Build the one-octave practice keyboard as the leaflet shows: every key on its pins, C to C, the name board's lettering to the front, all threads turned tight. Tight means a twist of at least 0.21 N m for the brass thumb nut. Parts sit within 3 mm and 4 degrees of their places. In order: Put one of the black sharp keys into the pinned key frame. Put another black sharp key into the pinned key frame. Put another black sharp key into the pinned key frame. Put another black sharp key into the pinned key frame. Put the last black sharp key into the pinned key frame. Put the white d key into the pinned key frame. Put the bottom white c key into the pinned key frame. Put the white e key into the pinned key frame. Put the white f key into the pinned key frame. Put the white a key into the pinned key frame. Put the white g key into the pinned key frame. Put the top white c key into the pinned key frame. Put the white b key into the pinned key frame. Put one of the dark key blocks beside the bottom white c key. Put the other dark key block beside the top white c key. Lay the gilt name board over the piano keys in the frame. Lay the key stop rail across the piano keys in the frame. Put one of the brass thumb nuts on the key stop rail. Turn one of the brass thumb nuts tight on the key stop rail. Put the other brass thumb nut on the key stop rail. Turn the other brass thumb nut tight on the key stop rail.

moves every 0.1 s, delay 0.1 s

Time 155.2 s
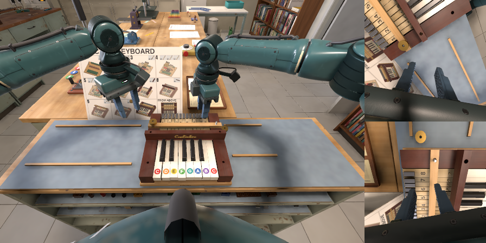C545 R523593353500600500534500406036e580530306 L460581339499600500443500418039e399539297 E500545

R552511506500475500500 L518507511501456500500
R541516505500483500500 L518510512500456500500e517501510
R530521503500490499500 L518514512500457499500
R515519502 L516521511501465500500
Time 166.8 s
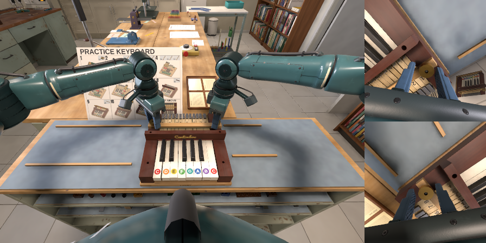C545 R530602348499600499479499402040e588533303 L472602346500600500420500560040e411545303 E500545

R500500500500442500500 L500500500500442500500e500501500
R501500500500442500500 L500500500500442500500
R500500500501442500500e500500500 L499500500500442500500
R500500500501443500500 L499501500499443500500e500501500
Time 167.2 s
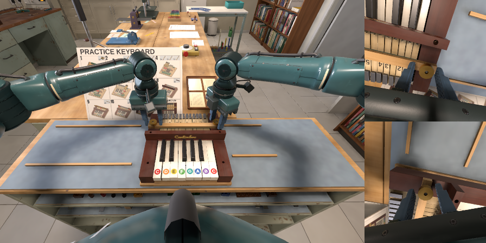C545 R530602347500600499562499422040e589535303 L472602346500600501403500476040e411546302 E500545

R500499500500443499500 L500500500499443500500
R500500500500443499500 L500499500500443500500
R500501500500442500500e500502500 L500500500500442500500e500501500
R500500500500442500500 L500500500500442500500
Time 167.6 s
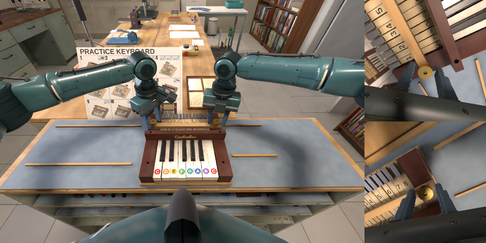C545 R530602347501600499600499499040e588535303 L472602346500600501457501410040e411547302 E500545

R500500500500443500500 L500500500500443500500
R500500500500446500460e500499500 L500500500500446500460
R500500500500467500500 L500500500500467500500
R500500500500494500500 L500500500500494500500
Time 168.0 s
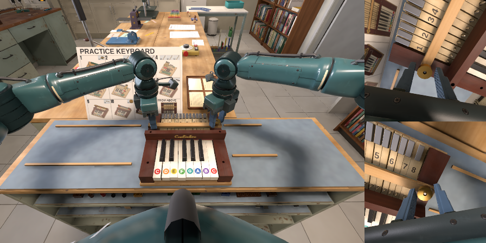C545 R530602347501600500576500565028e588535303 L472602346500600501527501404029e411548302 E500545

R501500500500524500500 L500501500500524500500e499495500
R501501500500547500500 L500501499500547500500
R500501500500556500500 L500501499500556500500
R500501500500558500500e500500500 L500501500500558500500
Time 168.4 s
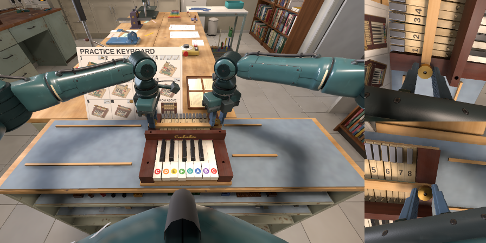C545 R530602347501600499599499512027e588536303 L472602346500600501470501405027e411547302 E500545

R500501500500558500500 L500501500500558500500
R500501500500558500500e501497499 L501501500500558500500
R500501500500558501500 L501501500500558500500
R500501500500558501500e501497500 L501501501501558500500e500496501
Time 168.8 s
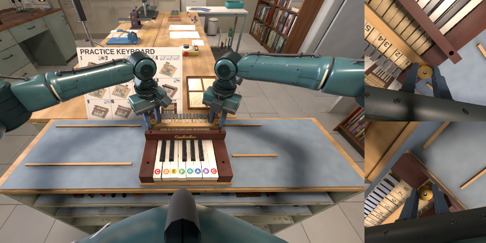C545 R530602348500600499572499430027e589535303 L472602346500600500407500464027e411546303 E500545

R499501500500558501500 L501501501501558499500
R499501500500558500500 L502501501500558499500
R499501500500558500500e501497499 L502501501500558500500
R499501501500558501500 L502501501501558499500
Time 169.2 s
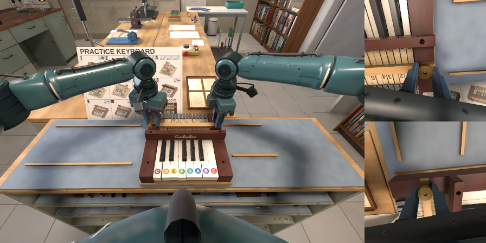C545 R530602347500600500491500400027e589534303 L472602346500600500413500549027e411545303 E500545

R499501501500558501500e500496500 L503501501501558499500e500497501
R500501501500558501500 L503501500500558499500
R501501500500558500500 L503501500500559499500
R501501500500557500500e499496500 L503501500500559499500e501499500
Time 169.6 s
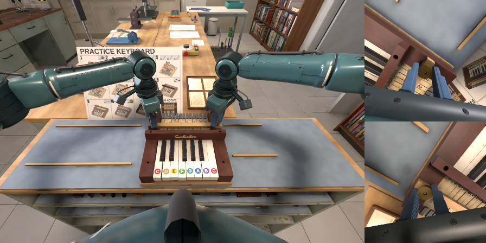C545 R530602348500600500417500444025e589533303 L472602346500600500483500598027e411545303 E500545

R500501500500558501500 L502501499500559500500
R500501500500558501500 L501501499501558500500
R500501500500558501500e499496500 L501501500500558500500e500497500
R500501500500558501500 L501501500500558500500
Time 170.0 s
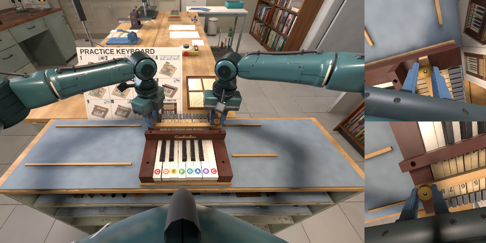C545 R530602348500600501404500528025e588531303 L472602346499600500566501575025e411544303 E500545

R500501500500558501500 L501501500500558499500
R500501500500559501500e499496500 L501501500500559499500
R500501500500559501500 L502501500501559499500
R500501500501557501500 L502501500501557499500e501497501
